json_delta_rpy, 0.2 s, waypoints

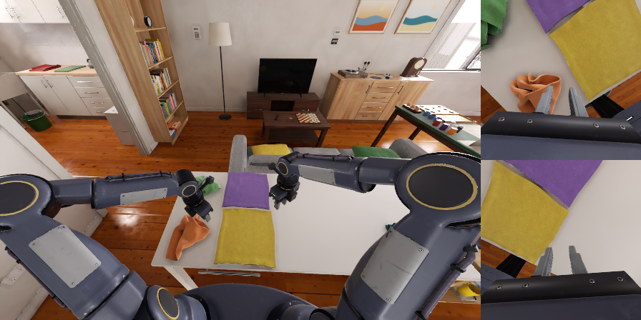R 438 -139 1026, 0 0 -100, 61 -79 0, 29. L 389 168 987, 6 -13 -99, -61 -79 6, 29. Base. Camera 57 5 1596, 75 4 -66, 5 -100 0

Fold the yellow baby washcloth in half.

{"right": {"position": {"x": -22.2, "y": 3.1, "z": -11.6}, "rotation": {"roll": 0.0, "pitch": 0.1, "yaw": 8.0}}, "left": {"position": {"x": -14.3, "y": -8.7, "z": -6.6}, "rotation": {"roll": 1.5, "pitch": 0.2, "yaw": -8.0}}}
